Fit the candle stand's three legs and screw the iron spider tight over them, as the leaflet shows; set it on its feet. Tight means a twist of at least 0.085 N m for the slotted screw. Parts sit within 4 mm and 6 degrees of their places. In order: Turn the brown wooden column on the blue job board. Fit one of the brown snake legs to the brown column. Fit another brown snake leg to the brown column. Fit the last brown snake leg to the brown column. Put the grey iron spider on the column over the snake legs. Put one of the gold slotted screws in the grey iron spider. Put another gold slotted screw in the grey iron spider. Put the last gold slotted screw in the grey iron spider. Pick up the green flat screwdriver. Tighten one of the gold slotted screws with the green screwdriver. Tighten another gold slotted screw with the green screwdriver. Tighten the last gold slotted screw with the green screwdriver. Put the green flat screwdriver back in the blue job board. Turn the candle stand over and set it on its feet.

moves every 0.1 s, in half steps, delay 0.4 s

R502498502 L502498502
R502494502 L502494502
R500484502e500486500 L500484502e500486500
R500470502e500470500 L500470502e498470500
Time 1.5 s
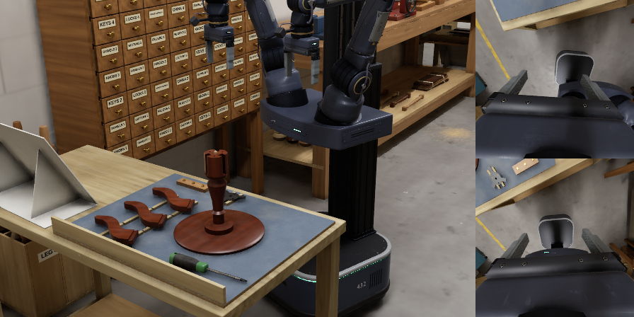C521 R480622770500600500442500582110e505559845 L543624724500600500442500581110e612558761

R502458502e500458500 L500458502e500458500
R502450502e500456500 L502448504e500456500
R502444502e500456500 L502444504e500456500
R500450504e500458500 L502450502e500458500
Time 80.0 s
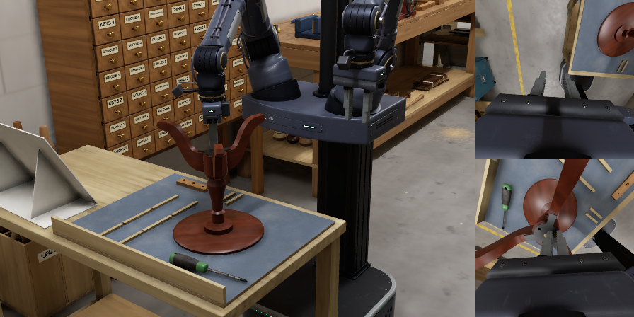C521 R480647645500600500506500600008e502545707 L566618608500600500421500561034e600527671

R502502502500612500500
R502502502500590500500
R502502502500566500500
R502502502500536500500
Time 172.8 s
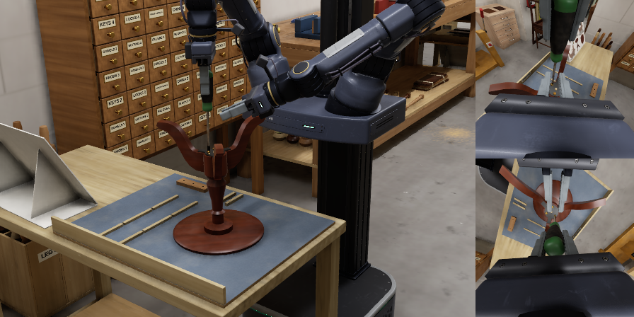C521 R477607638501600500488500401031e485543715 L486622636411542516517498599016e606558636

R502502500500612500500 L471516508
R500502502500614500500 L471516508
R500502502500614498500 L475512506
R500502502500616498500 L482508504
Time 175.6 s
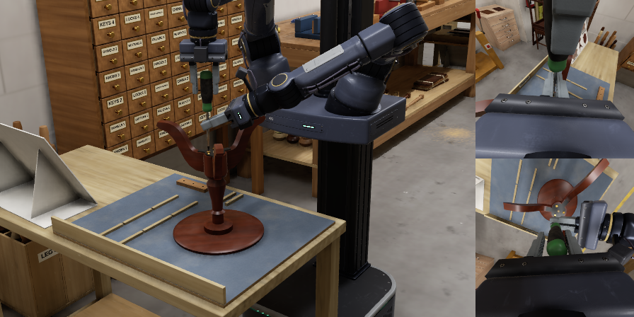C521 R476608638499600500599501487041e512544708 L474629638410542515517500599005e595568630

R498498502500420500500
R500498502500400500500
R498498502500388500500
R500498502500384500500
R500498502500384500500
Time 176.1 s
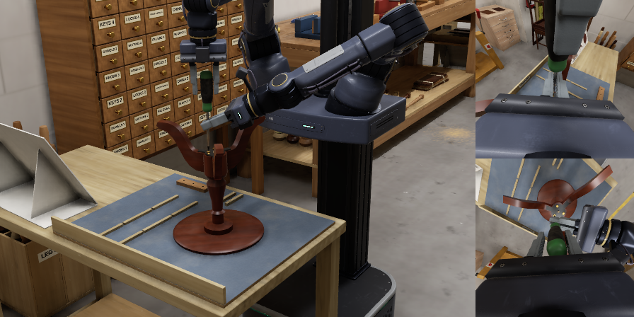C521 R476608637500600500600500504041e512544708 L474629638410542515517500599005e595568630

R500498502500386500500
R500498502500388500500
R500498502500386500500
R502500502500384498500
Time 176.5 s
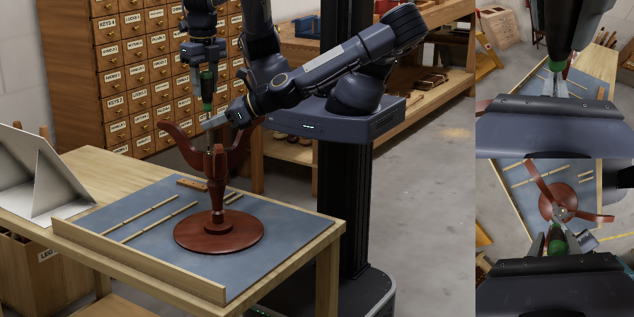C521 R476608637499600500568500574041e507542709 L474629638410542515517500599005e595568630

R502500502500384498500
R502498504500386500500
R502498504500386500500
R502498504500384500500
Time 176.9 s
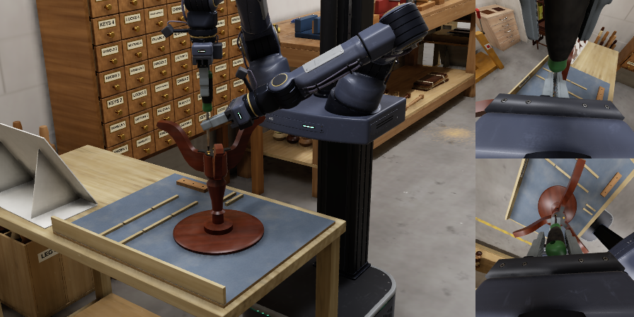C521 R476608637499600500491500600041e502541711 L474629638410542515517500599005e595568630

R500498502500386500500e482504500
R500498504500384500500
R502498504500386500500
R502498504500386500500
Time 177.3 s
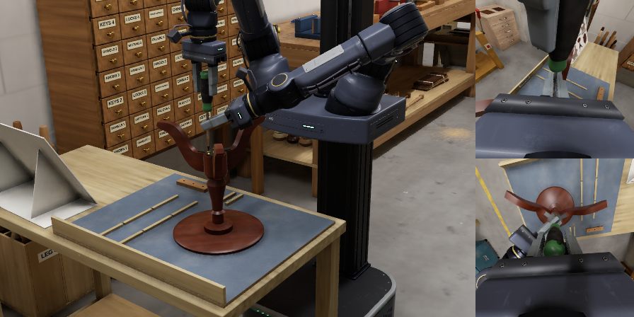C521 R477608637500600500420500560041e497541713 L474629638410542515517500599005e595568630

R502498504500386500500
R500500504500386500500
R500500504500386500500
R500498504500384500500
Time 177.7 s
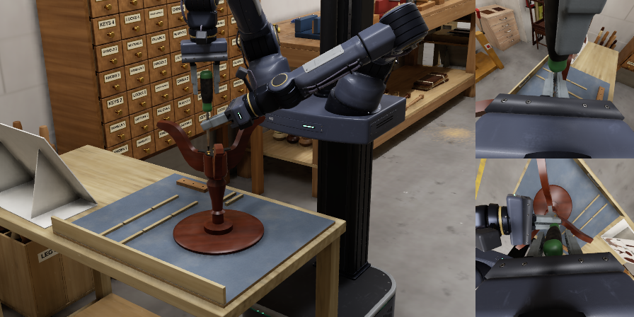C521 R477608637500600500402500479041e493541714 L474629638410542515517500599005e595568630

R500498504500384500500
R500498504500384500500
R500500504500388500500
R500500504500384500500
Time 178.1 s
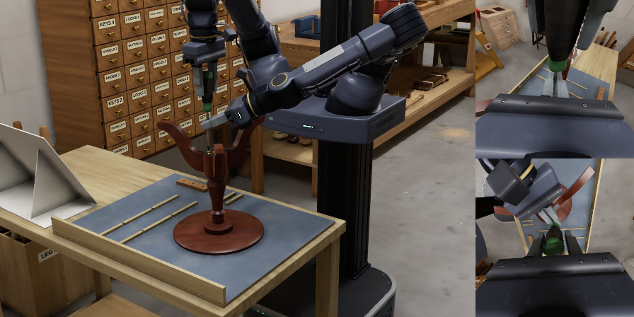C521 R477608637500600500449500414041e488542715 L474629638410542515517500599005e595568630

R498500504500386500500
R498498504500386498500
R500498502500390498500
R500498502500412500500
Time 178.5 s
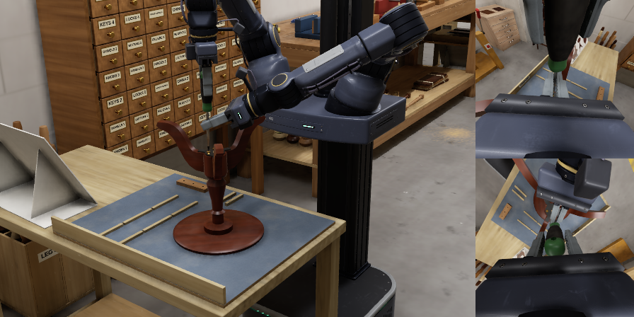C521 R477607638500600501531501405041e484544716 L474629638410542515517500599005e595568630

R500498502500440500500
R500498504500462500460e476518500
hold
R500500504498496500500
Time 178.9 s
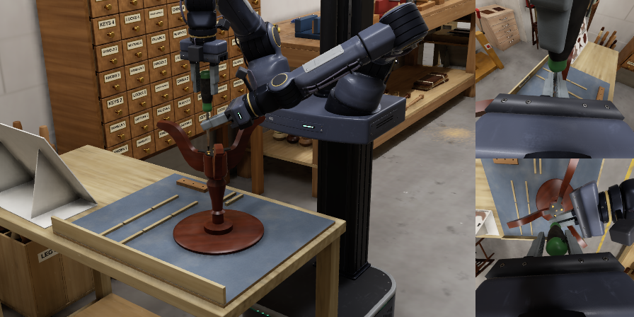C521 R476608638500600501591500459041e479546716 L474629638410542515517500599005e595568630

hold
hold
hold
hold
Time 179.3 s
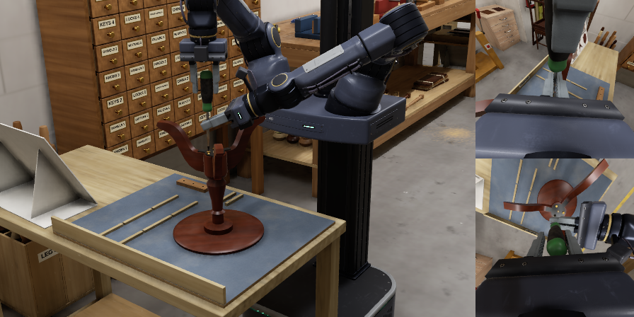C521 R476607638500600501599500489041e476548716 L474629638410542515517500599005e595568630

hold
R498498502500524500500 L502498502500498502514
R498498502500552500500 L502498502500498502511
R500498502500582500500
R500500504502604502500 L500498502
R502500504502612502500
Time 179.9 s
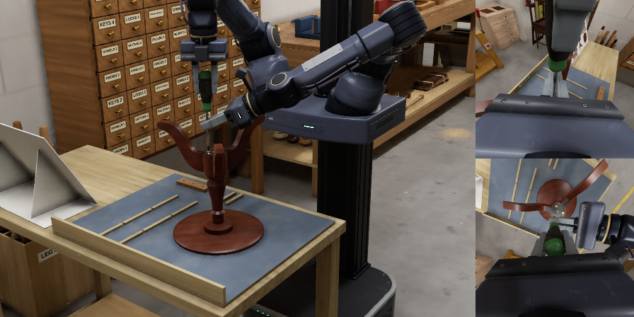C521 R477607638500600500599500489031e475548716 L473629638411542515517500599005e594567630

R502500504502616502500
R502500504502616500500
R502500504502614500500
R502500504502612500500
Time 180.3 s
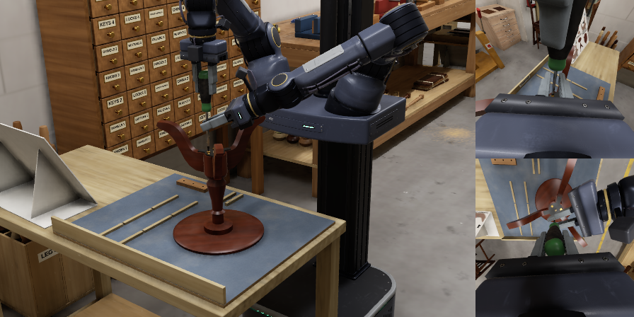C521 R477608638501600500580500440031e478547716 L474630638410542515516500599016e595568630

R502500502502612500500
R502500502502614498500
R502500502502614498500
R504500502500614498500
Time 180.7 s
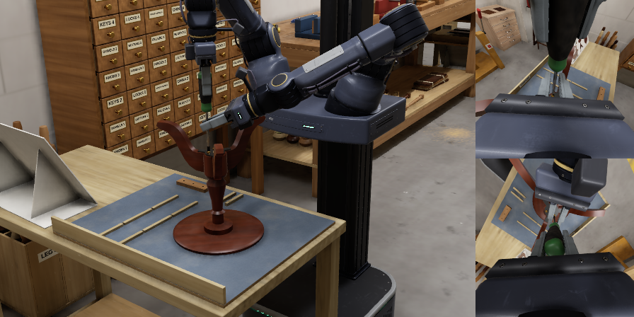C521 R477608637500600499507499400031e482544716 L473630638410542515516501599016e595568630

R504500502500616498500
R502500502500616498500
R502500500500614496500
R502500502498616496500
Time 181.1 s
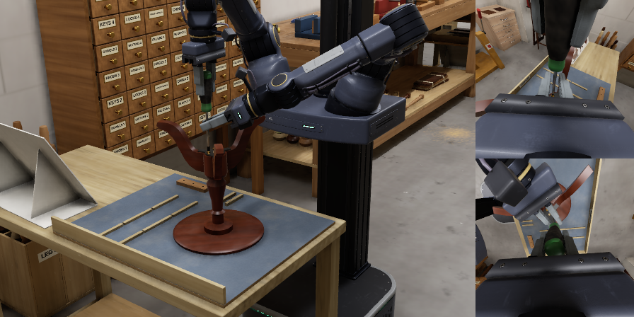C521 R476608637500600500432500427031e486543716 L473630638410542515516501599016e595568630

R502500502498616498500
R502500500498614498500
R502500500498616498500
R502500500496616498500
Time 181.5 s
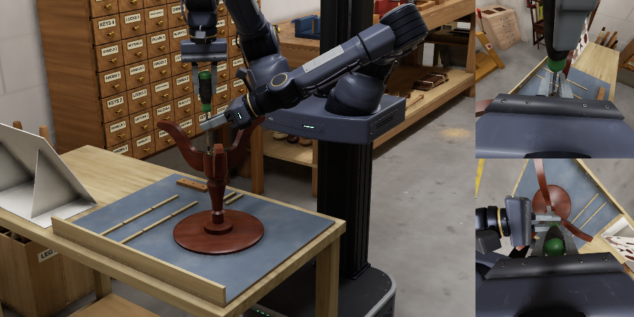C521 R476608637499600500400499502031e490542714 L473630638410542515516501599016e595568630

R500500502496616500500
R500502500496616500500
R500502502496616500500
R500502502496614500500
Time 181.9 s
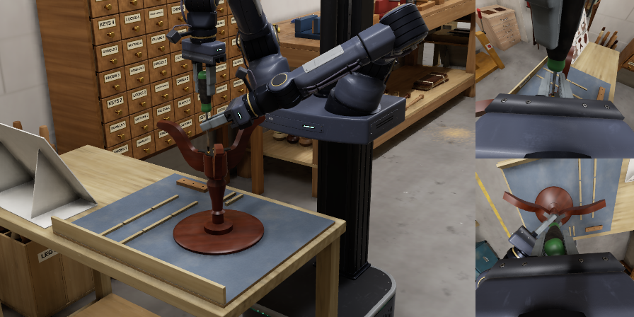C521 R476608637499600501435499576031e495542713 L473630638410542515516501599016e595568630

R500502502498614500500
R500502502498614502500
R500502502498614502500
R500502502498616502500
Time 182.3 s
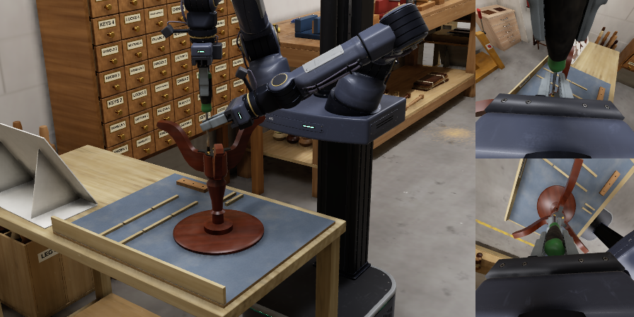C521 R476608637500600501514499599031e499541712 L473629638410542515516501599016e595568630

R498502504498610502500
R500502504498590502500
R498502504500566500515 L502498502500500500484
R498502502500536500510
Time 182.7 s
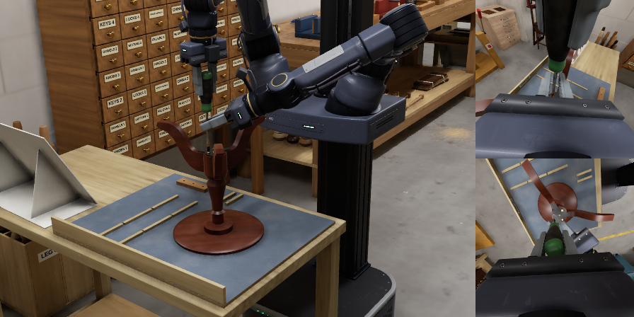C521 R477608638500600501583500555031e504542711 L473630638410542515516501599016e595568630

hold
hold
R500498504
hold
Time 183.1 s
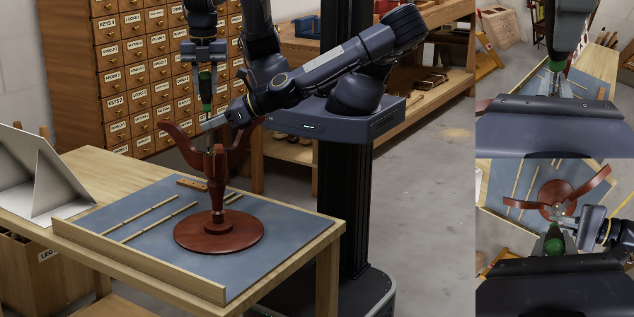C521 R477608638500600500600500492031e508542709 L474629638410542515516501599016e595568630

hold
hold
hold
hold
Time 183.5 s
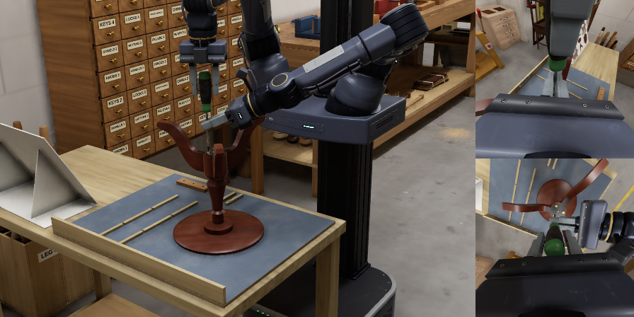C521 R476608638500600500599500487041e508542709 L474629638410542515516500599005e595568630

R500498504500476500500
R500498504500450500500
R498498502500420500500
R498498502500400500500
R500498502500388500500
R500498502498386500500
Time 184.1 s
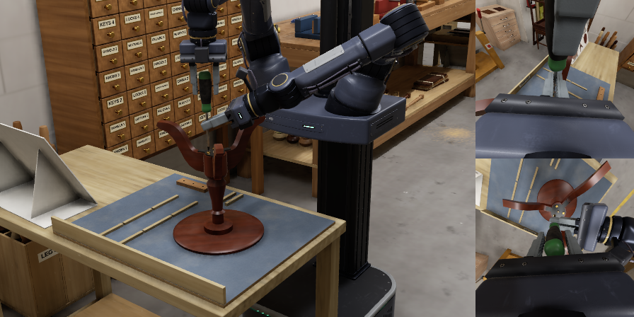C521 R476608638500600500600500499041e508542710 L474629638410542515516500599005e595568630

R500500502500386500500
R500500502500384500500
R502498500500384500500
R502498502500384500500
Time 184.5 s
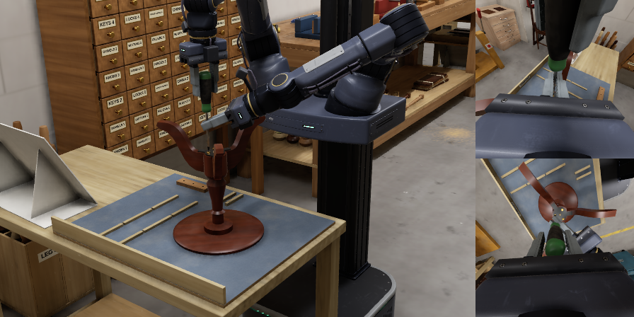C521 R476608637500600500576500565041e503542711 L474629638410542515516500599005e595568630

R500498502500384500500
R500498502500384500500
R502498502500386500500
R502498504500388500500
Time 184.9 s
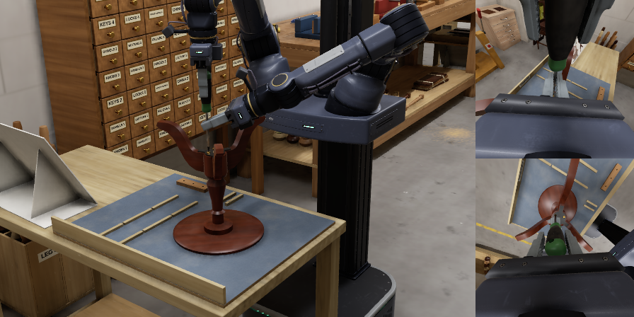C521 R476608637499600500501500600041e498541713 L474629638410542515516500599005e595568630

R502498504500386500500
R502498504500386500500
R502500504500386500500
R502500504500384500500
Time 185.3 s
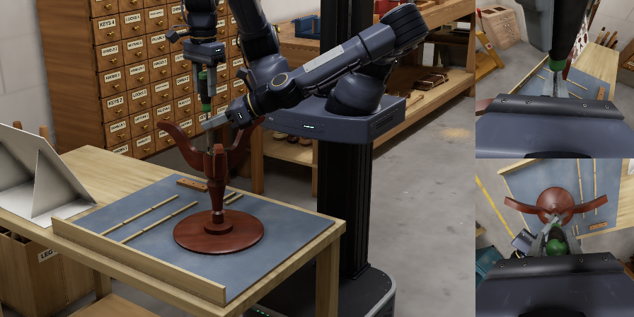C521 R477608637500600499426500567041e494541714 L474629638410542515516500599005e595568630

R502498504500388500500
R500498504500386500500
R500498504500386500500
R500500504500384500500
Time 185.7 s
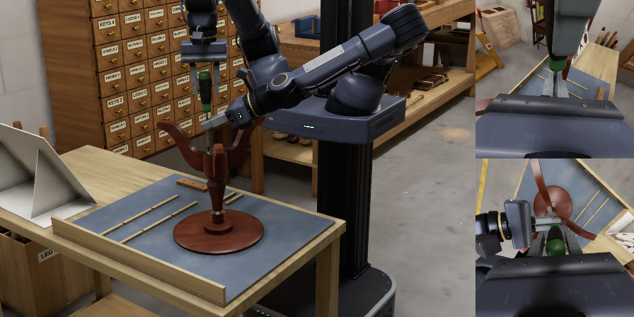C521 R477608637500600500401500490041e489542715 L474629638410542515516500599005e595568630

R500498504500386500500
R502498504500384500500
R500498504500386500500
R499500506500384500500
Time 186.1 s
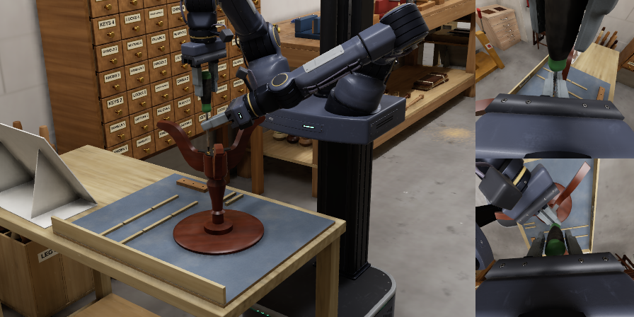C521 R477608637501600500441500419041e484544716 L474629638410542515516500599005e595568630

R498498504500386500500
R500498504500384500500
R500498502498386500500
R500500504498388500500
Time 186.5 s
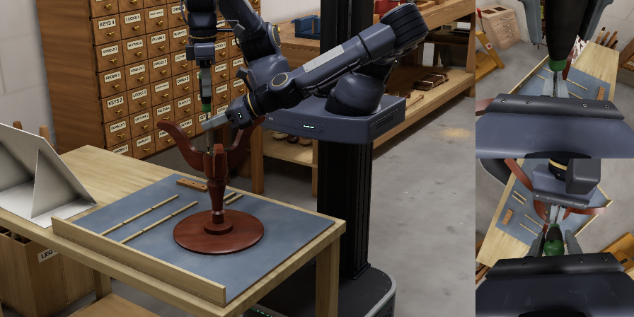C521 R477608638500600501520501402041e480545716 L474629638410542515516500599005e595568630

R498498504500410500500
R500498502500434500460
R500498502500464500500
hold
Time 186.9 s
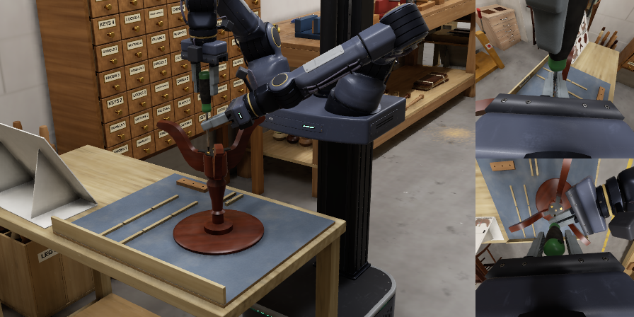C521 R477608638500600500587500450041e477547716 L474629638410542515516500599005e595568630

hold
hold
hold
hold
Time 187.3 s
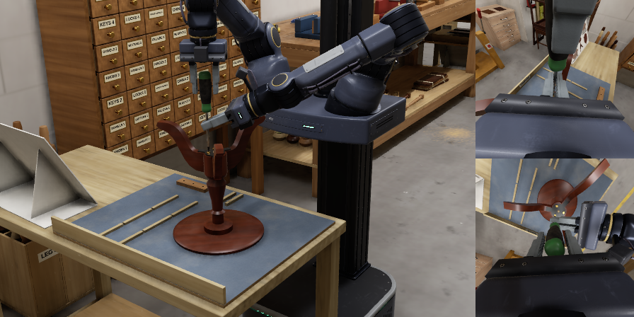C521 R476608638499600500599501489041e474549716 L474629638410542515516500599005e595568630

hold
R500500502500524500500 L500498504500500500515
R502500502500550500500 L500498504500500500511
R502500502500578500500
R502500504500598500500
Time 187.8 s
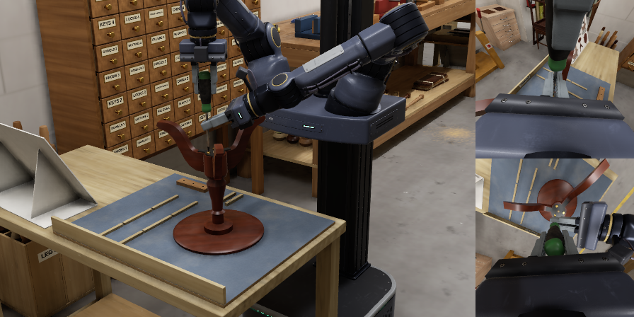C521 R476608638500600500599500489031e474549716 L474629638410542515516500599005e595568630

R502500502500608500500
R504500502500610500500 L500500502
R504500502500610500500
R504500502500610500500
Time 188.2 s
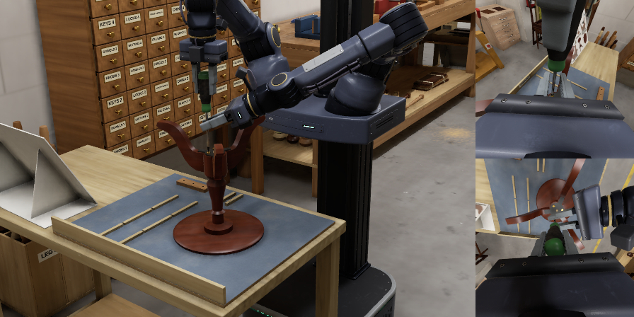C521 R476608638500600501586500449031e476548716 L474629638410542515517500599016e595568630

R502500502500610500500
R502500502500610500500
R502500502500610500500
R502500500500610500500
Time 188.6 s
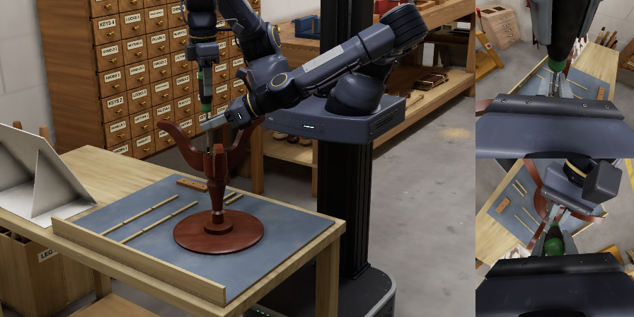C521 R477608638500600500522500402031e479546716 L473630638410542515516500599016e595568630

R502500500500610498500
R500500502500608498500
R500500502498612500500
R502500502498612500500
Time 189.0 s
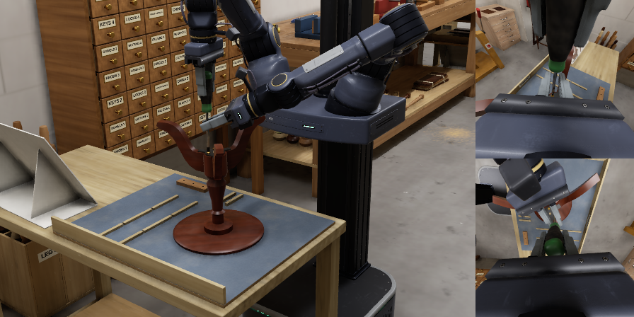C521 R477608637500600500444500417031e483544716 L473630638410542515516500599016e595568630

R500500500500610500500
R500502500500610498500
R500502502498610498500
R500502502498608500500
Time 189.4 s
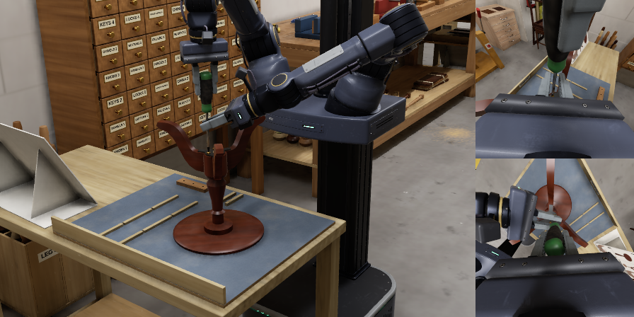C521 R477608637500600500401500483031e487543715 L473630638410542515516500599016e595568630

R500502502498608500500 L500498502
R500502502498612500500e527498492
R500502502498612500500
R500502502498610500500
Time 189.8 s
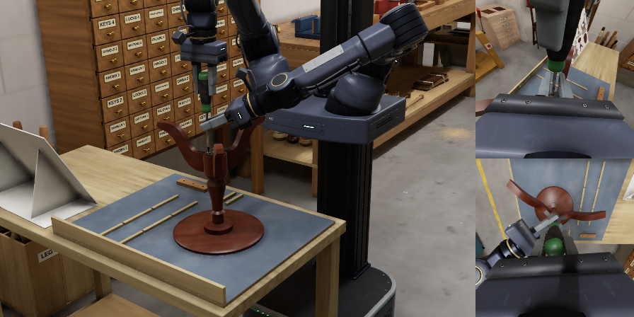C521 R476608637500600500420500560031e492542714 L473630638410542515516500599016e595568630

R500502504498612500500
R500502504498612500500
R500502504498610500500
R500502504498608500500
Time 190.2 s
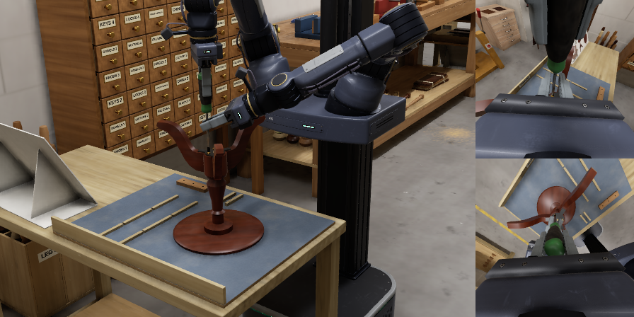C521 R476608637499600500488500599031e497541713 L473630638410542515516500599016e595568630

R502502504498610500500
R502502504500606500500
R502502502500590500500
R502502502500564500515 L500498502500500500484
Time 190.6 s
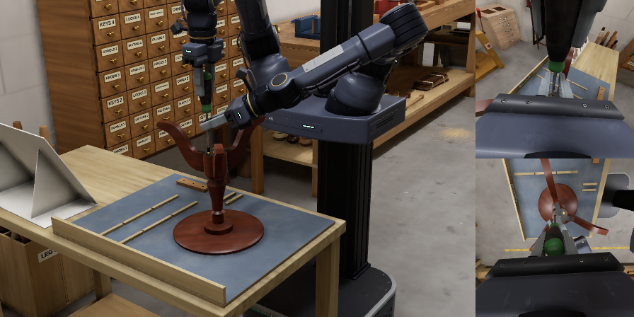C521 R476608637500600500564500577031e502541711 L473630638410542515516500599016e595568630

R500502504500536500510
R500502504
hold
hold
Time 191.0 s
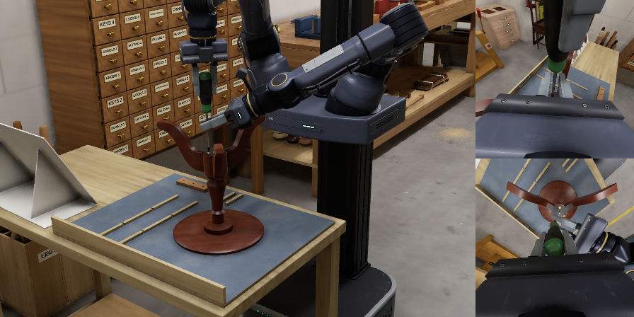C521 R476608638499600501598500518031e506542710 L473630638410542515516500599016e595568630

hold
hold
hold
R500498502498478500500
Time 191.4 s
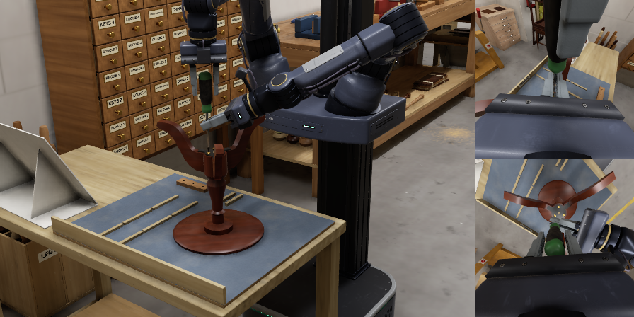C521 R476609638500600501600500507041e507542710 L473630638410542515516500599005e595568630

R500498502498452500500
R498498504500426500500
R498498504500406500500
R500498502500396500500
R502498502500392500500
R500498500500392500500
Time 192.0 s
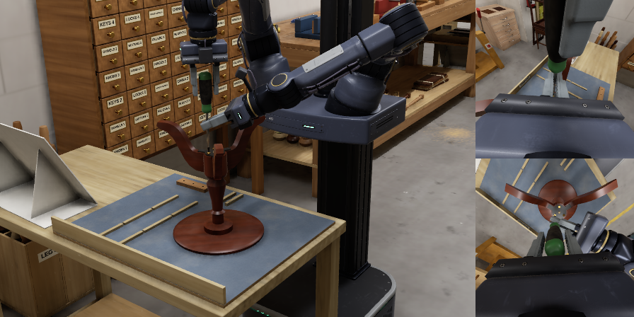C521 R476609637500600500597500524041e506542710 L473630638410542515516500599005e595568630

R500498500500394500500
R500498502500394500500
R502498502500392500500
R502498502500392498500
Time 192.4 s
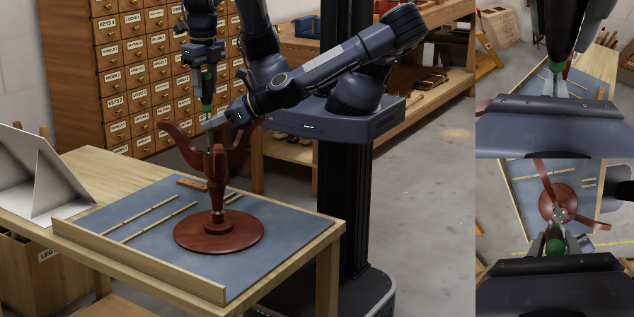C521 R476609637499600500556500583041e501541712 L473630638410542515516500599005e595568630

R502498502500392498500
R502498504500394500500
R502498504500394500500
R502498502500394500500
